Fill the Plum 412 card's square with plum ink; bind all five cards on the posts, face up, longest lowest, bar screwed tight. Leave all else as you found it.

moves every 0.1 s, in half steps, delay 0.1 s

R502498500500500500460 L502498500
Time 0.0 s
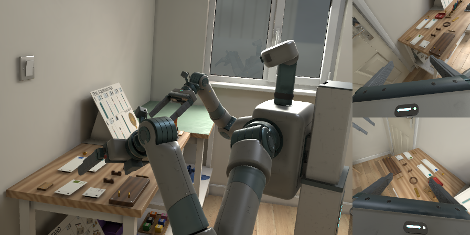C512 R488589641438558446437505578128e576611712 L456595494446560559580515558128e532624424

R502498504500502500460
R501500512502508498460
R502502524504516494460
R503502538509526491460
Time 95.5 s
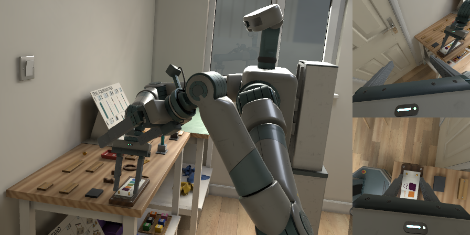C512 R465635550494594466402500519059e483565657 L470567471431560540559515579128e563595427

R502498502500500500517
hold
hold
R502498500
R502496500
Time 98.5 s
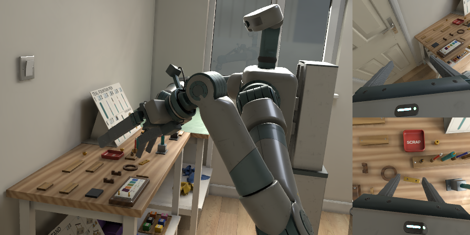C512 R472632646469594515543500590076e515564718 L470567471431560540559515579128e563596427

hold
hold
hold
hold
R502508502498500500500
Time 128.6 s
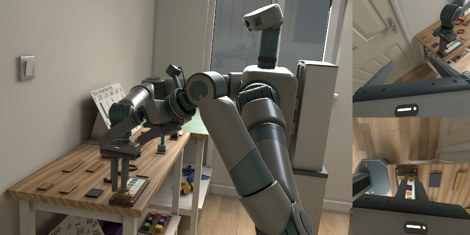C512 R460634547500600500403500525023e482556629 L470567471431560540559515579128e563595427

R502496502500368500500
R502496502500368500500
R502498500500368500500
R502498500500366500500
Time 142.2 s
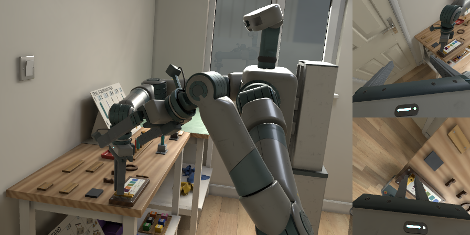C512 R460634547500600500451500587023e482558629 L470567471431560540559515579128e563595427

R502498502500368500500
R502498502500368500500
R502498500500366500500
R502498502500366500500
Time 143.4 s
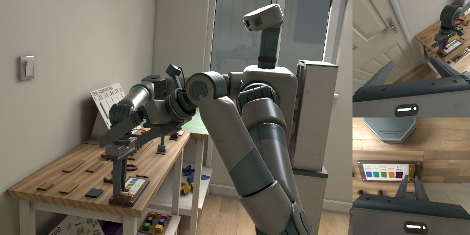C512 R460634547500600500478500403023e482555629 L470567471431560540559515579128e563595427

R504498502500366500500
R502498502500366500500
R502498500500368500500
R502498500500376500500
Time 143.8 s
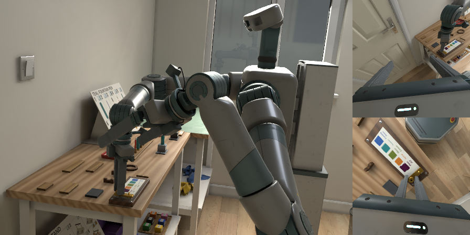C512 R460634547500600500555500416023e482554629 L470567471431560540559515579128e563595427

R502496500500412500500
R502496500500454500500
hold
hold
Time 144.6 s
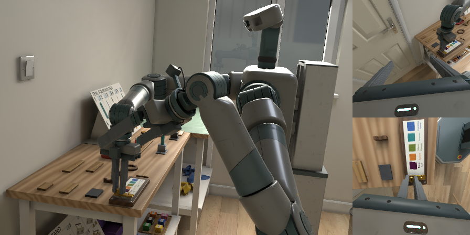C512 R460634547500600500592500460017e482554629 L470567471431560540559515579128e563595427

R502498502500582500500
R502498502500608500500
R502498502500624500500
R504498502500630500500
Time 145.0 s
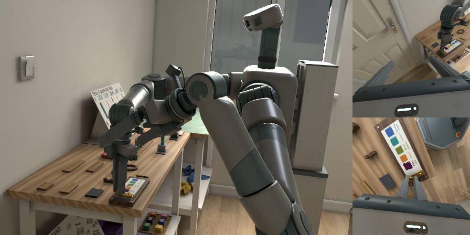C512 R460634547500600500561500421017e482554629 L470567471431560540559515579128e563595427

R504498502500632500500
R504498502500632500500
R504498502500634500500
R504498502500634500500
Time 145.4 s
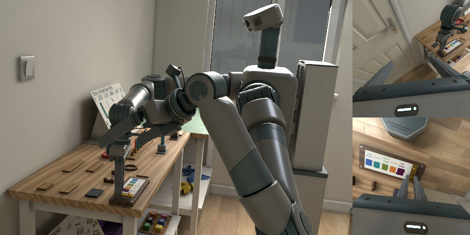C512 R460634547500600500496500400017e482554629 L470567471431560540559515579128e563595427

R504498502500632500500e501512494
R504498502500632500500
R504498500500632500500
R502498500500632500500
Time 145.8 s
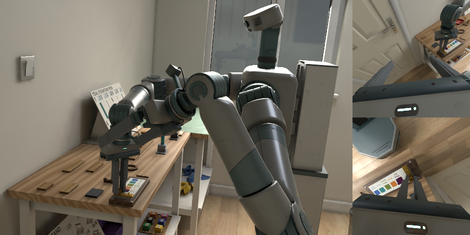C512 R460634547500600500419500441017e482555629 L470567471431560540559515579128e563595427

R502498500500632500500
R502498500500632500500
R502500500500634500500
R502500500500634500500
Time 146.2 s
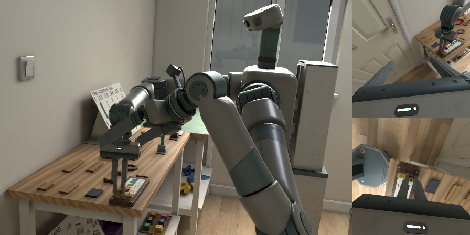C512 R460634547500600500401500517017e482556629 L470567471431560540559515579128e563595427

R502500502500632500500
R502500502500632500500
R502500502500632500500
R502500502500634500500
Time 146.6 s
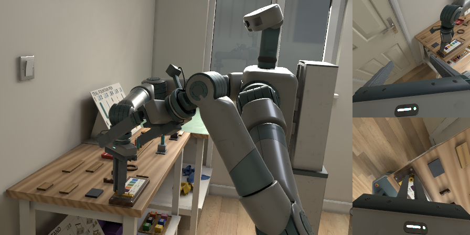C512 R460634547500600500436500577017e482557629 L470567471431560540559515579128e563595427

R502500502500632500500
R502500502500632500500
R502500502500632500500
R502500502500634500500
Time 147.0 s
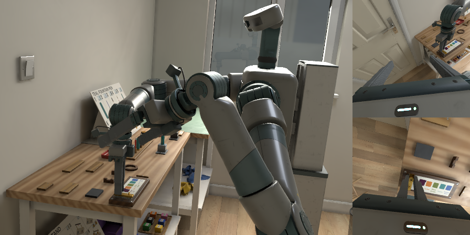C512 R460634547500600500520500598017e482558629 L470567471431560540559515579128e563595427

R502500502500634500500e502518496
R502500502500632500500
R502500502500632500500
R502500502500624500500
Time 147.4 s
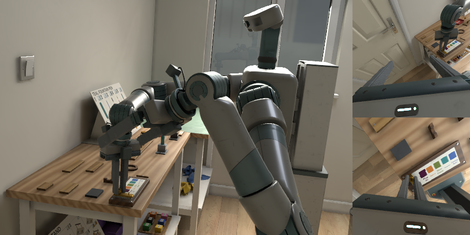C512 R460634547500600500585500553017e482561630 L470567471431560540559515579128e563595427

R502500502500588500500
R502500502500546500500
hold
hold
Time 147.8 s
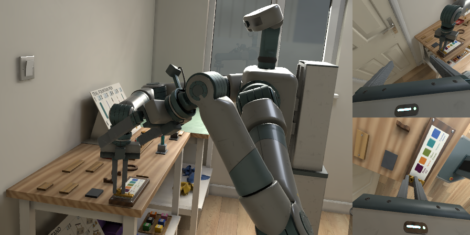C512 R460634547500600500600500508017e482562630 L470567471431560540559515579128e563595427

hold
R502500500500500500510
R502500500500500500507
hold
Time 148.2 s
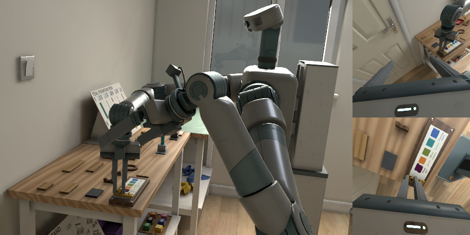C512 R460634547500600500600500507017e482562630 L470567471431560540559515579128e563595427

hold
R504496502
R504492502
R502486502
R502478504500498500500
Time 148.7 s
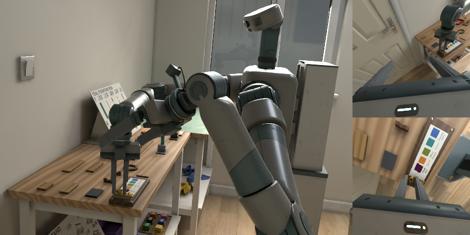C512 R460634547500600500600500507024e482562630 L470567471431560540559515579128e563595427

R501472512500496500500
R499472534500486500500
R497476560500474500500
R494484592500462500500
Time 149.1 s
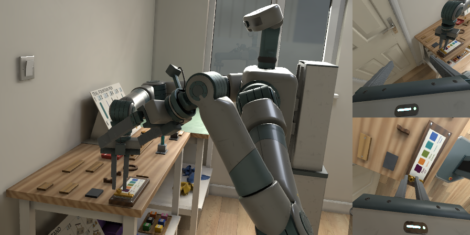C512 R460631549500600500600500510024e482560632 L470567471431560540559515579128e563595427

R492490612500452500500
R489494626500446500500
R489496630500444500500
R489496630500444500500
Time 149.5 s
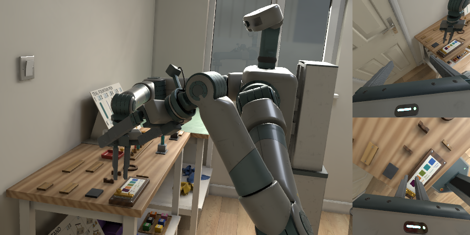C512 R458629566500600500593500536024e481558649 L470567471431560541559515579128e563595427

R491496630500444500500
R489494632502444498500
R489494632502444498500
R489494632502442500500
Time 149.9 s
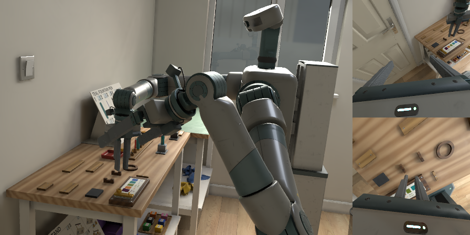C512 R456628589500600499576501565024e485557670 L470567471431560541559515579128e563596427

R487494631500442500500
R487492631500442500500
R487492629500444500500
R487492629500444500500
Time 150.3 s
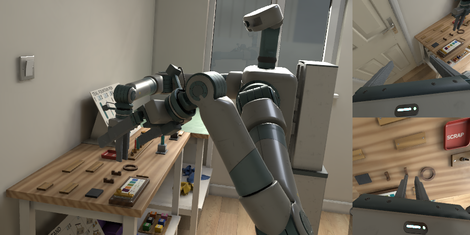C512 R453627612500600500549500587024e492555688 L470567471431560541559515579128e563596427

R487494629502444500500
R485494631502444500500
R487496631502442500500
R485498631500442500500
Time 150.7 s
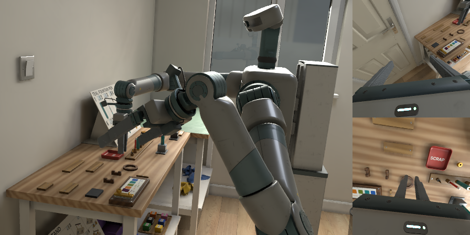C512 R450626634500600500517500598024e501554703 L470567471431560540559515579128e563596427

R485500629500442500500
R485502629500444500500
R485506629500444500500e546492548
R485512625500444500500
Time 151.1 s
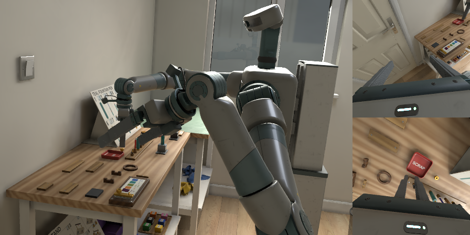C512 R447626654500600500487500599024e510553714 L470567471431560540559515579128e563596427

R486520617502448500500
R490528593502456500500
R494534568502466500500
R497530538500478502500
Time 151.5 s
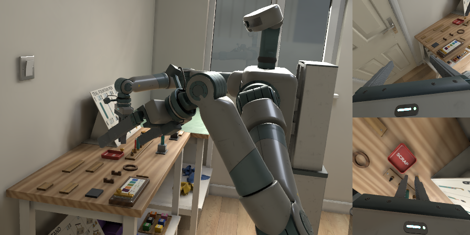C512 R444630677501600500453501588024e517553721 L470567471431560540559515579128e563596427

R498524518500488502500
hold
hold
hold
